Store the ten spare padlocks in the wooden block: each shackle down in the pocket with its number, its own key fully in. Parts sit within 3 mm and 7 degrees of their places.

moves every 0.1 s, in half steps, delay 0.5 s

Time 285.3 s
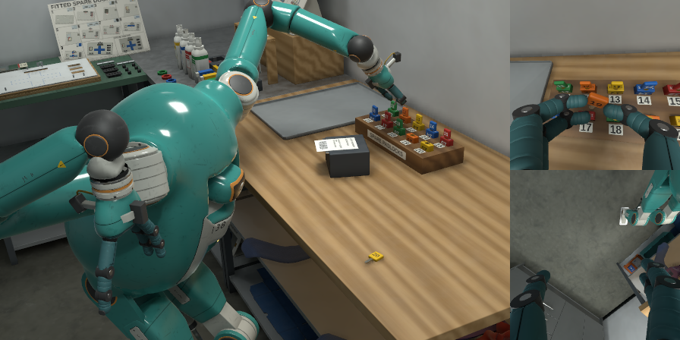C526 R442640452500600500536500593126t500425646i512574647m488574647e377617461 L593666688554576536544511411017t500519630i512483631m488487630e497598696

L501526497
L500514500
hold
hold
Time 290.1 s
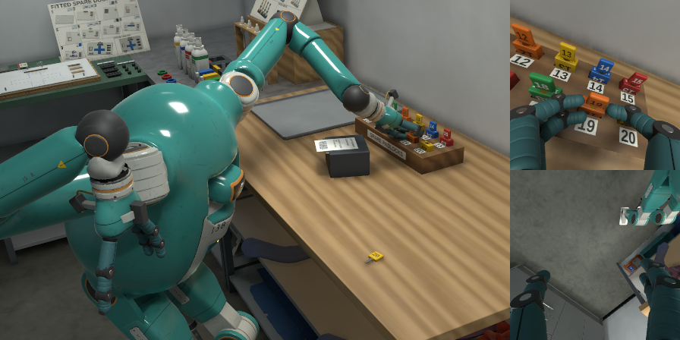C526 R442640452500600500536500593126t500425646i512574647m488574647e377617461 L599685666573562530554475419028t500524630i512478631m488481630e513610694

L495484494
L490476487499502503500t500502500i500498500m500498500
L483474468495500509500
L477478447490498516500
L471490421482498524500
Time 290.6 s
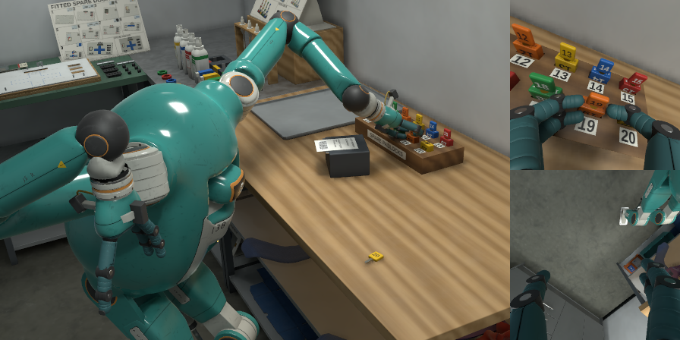C526 R442640452500600500536500593126t500425646i512574647m488574647e377617461 L599685666573562530554475419028t500523629i512478630m488478630e513609694

L466502403479498530500
L462508392477498535500
L461508390477496535500
L461510390477496535500
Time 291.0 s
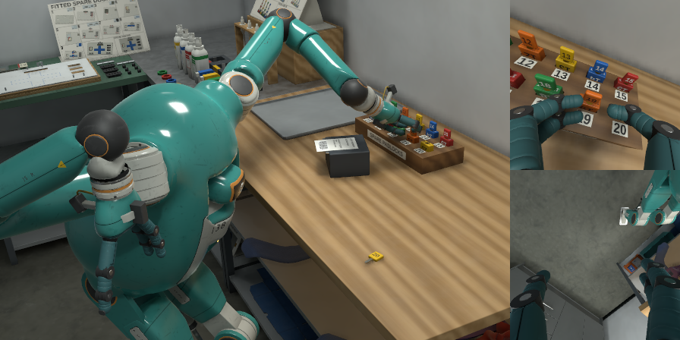C526 R442640452500600500536500593126t500425646i512574647m488574647e377617461 L596679661570566528555475420031t500525629i512477630m488477630e512608694

L461510388478496537500e564524459
L461510388478496537500
L461510388478496537500
L460514391478496537500
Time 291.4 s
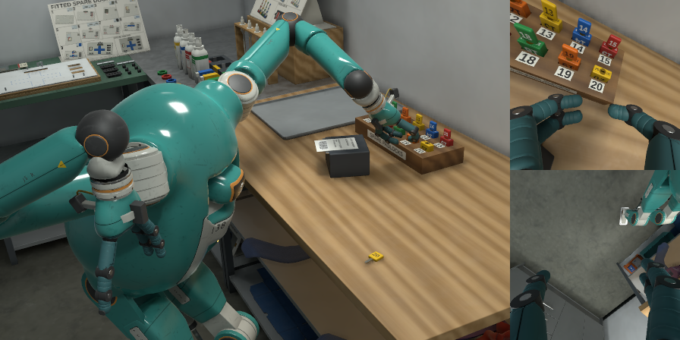C526 R442640452500600500536500593126t500425646i512574647m488574647e377617461 L588680639552584517562476425032t500525629i512476630m488476630e522613690

L461512390478496537500
L461512390478494537500
L461512390479494536500
L461514390479496536500e541534432
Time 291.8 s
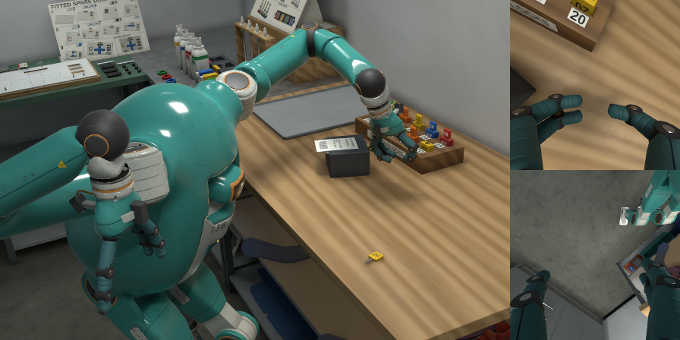C526 R442640452500600500536500593126t500425646i512574647m488574647e377617461 L578683614527596503570482431032t500525629i512476630m488476630e536619679

L461514390479496536500e536534432
L462514392480496538500
L460516391480496538500
L463514394481496535500
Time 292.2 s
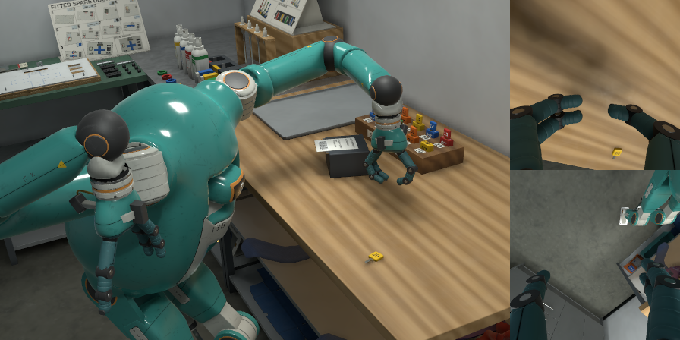C526 R442640452500600500536500593126t500425646i512574647m488574647e377617461 L570686592502599489576491435032t500525629i512476630m488476630e545625669

L464520400483496534500
L471524419485496529500
L480528443490496520500
L490524469494498510500
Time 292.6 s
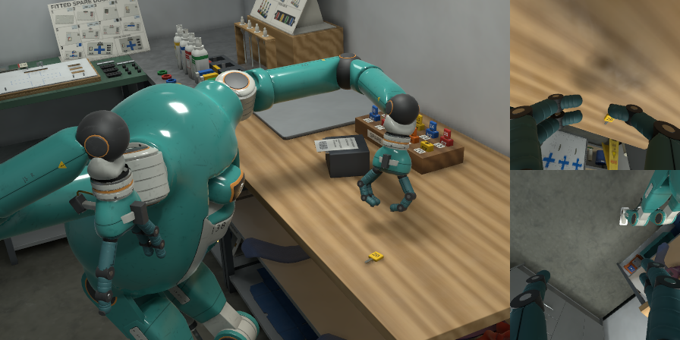C526 R442641452500600500536500593126t500425646i512574647m488574647e377617461 L560689568475593475578504438032t500525629i512476630m488476630e553634654

L495518489
L499510498
L500504500500500500500
hold
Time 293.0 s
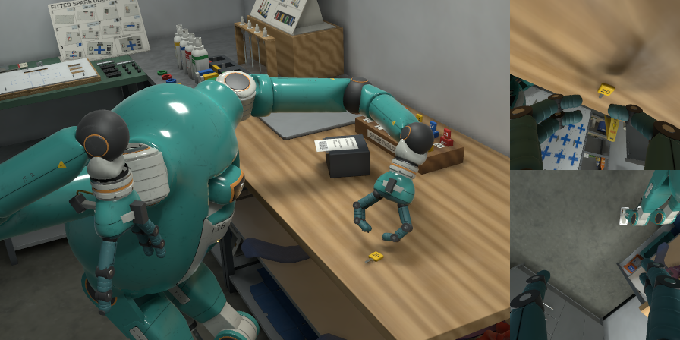C526 R442640452500600500536500593126t500425646i512574647m488574647e377617461 L552693546453580463577517439032t500525629i512476630m488476630e556645638

hold
hold
L502506499500504500500
L505512497498506501500
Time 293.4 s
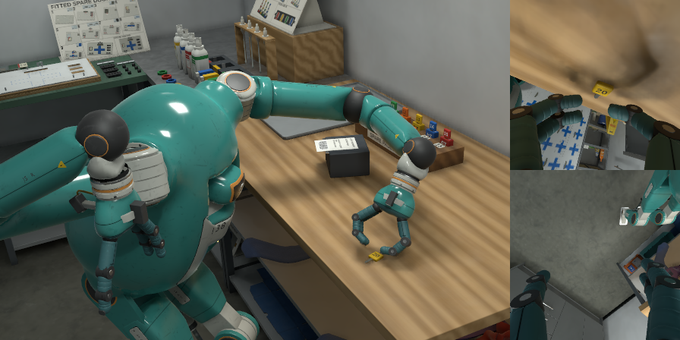C526 R442640452500600500536500593126t500425646i512574647m488574647e377617461 L550697542450577460577519439032t500525629i512476630m488476630e556649635

L505518496498506501500
L504520498499504498500t500494500i500504500m500504500
L500518500i500505500m500505500
L500512500i500505500
L500506500t500497500i500505500m500505500
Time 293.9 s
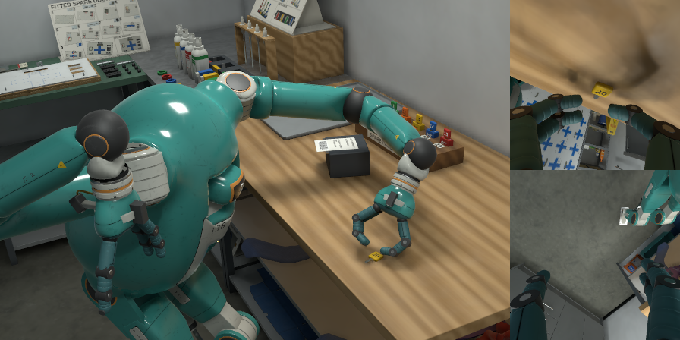C526 R442640452500600500536500593126t500425646i512574647m488574647e377617461 L550697542449577461576519438032t500525629i512476630m488476630e556649635

Li500505500m500505500
Lt500498500
Lt500501500i500501500m500500499
Lt500499498i500502499m500500499
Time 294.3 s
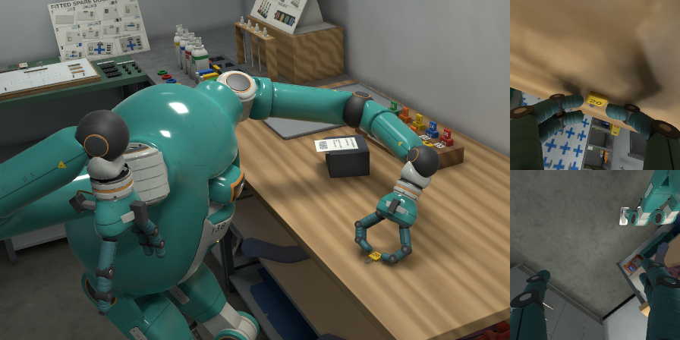C526 R442640452500600500536500593126t500425646i512574647m488574647e377617461 L551701541448577462574518436025t500521629i512479630m488479630e556652633

Lm500500499
Lt500496499i500504499m500502500
L502494499t500497499
L504484503m500502500
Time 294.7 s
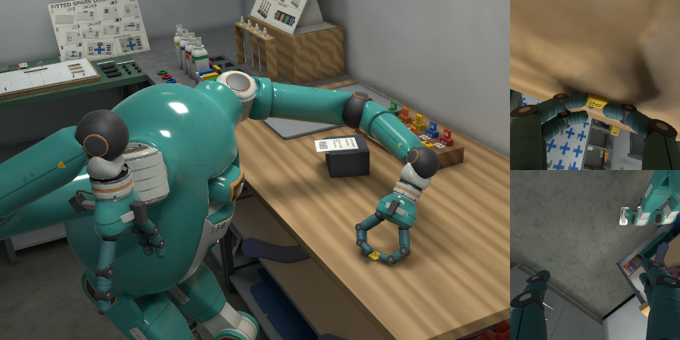C526 R442640452500600500536500593126t500425646i512574647m488574647e377617461 L551701541448577462574518436019t500519630i512482631m488485630e556652633

L508472516502502495500i500505499
L514466535506502489500t500499500i500504499
L528464560510502480500m500499501
L538468581515504471500
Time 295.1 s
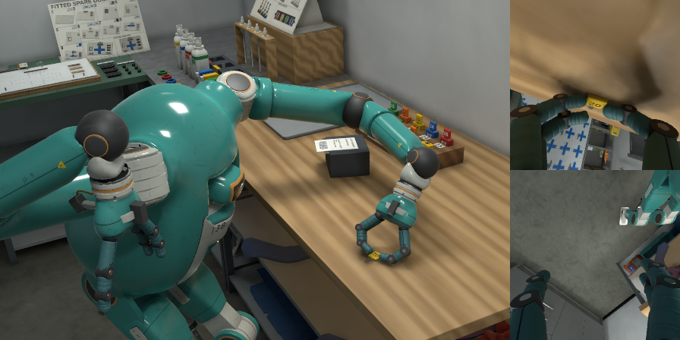C526 R442640452500600500536500593126t500425646i512574647m488574647e377617461 L551702541448577462574518436018t500518629i512482630m488485629e556652633

L543472597517504466500i500503499
L547474604518504463500
L548476606520504462500e479442567
L550476607520504462500t500497498m500501499
